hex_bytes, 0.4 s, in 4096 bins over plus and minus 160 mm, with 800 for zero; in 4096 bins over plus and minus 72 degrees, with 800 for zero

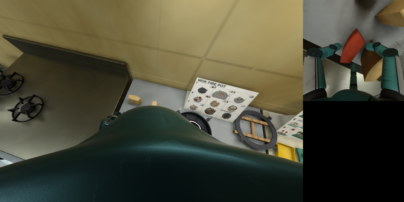R -231 830 186, 1 100 0, -23 0 -97, 73, tips 0 -45 152, 38 22 152, -39 23 152. Base. Camera 912, 0 91 41, 100 0 0

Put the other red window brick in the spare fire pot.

7FC803882800800800A5F80088B80377C7B77FF8807AE800800800800
